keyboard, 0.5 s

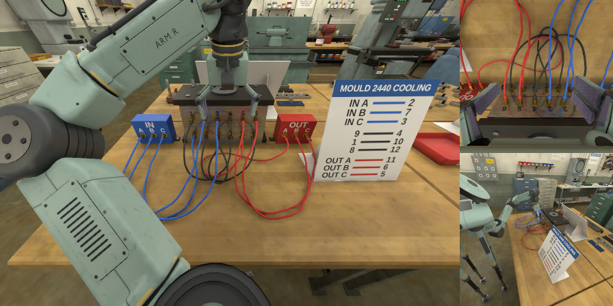R -4 202 391, 0 99 14, -100 0 0, 120. Base. Head -14 41. Camera 405, 0 66 75, 100 0 0

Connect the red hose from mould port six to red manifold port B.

esc
